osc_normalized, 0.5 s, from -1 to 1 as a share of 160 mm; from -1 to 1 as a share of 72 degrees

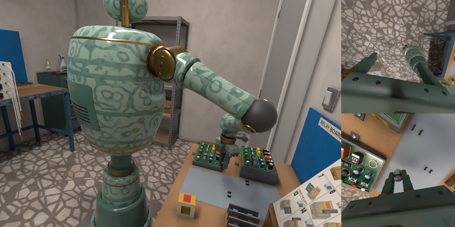R 292 -389 74, 0 -1 -100, -45 -89 1, 20. L 365 436 439, 0 -1 -100, 0 -100 1, 110. Base. Camera -448 -634 554, 74 59 -32, 64 -77 7

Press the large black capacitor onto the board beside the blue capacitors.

[0.318, 0.262, -0.028, 0.004, -0.003, -0.482, 0.99, 0.000, 0.000, 0.000, 0.000, 0.000, 0.000, -1.00, 0.000, 0.000, 0.000]
